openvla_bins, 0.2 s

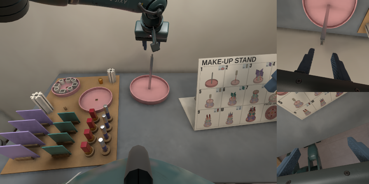R 351 -8 261, 1 72 70, 99 10 -12, 110. L 55 -191 523, 9 21 97, -99 -11 12, 40. Base. Camera 498, 0 -71 -70

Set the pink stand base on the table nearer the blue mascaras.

128 128 128 128 128 128 255 131 126 132 131 112 113 92 128 128 128
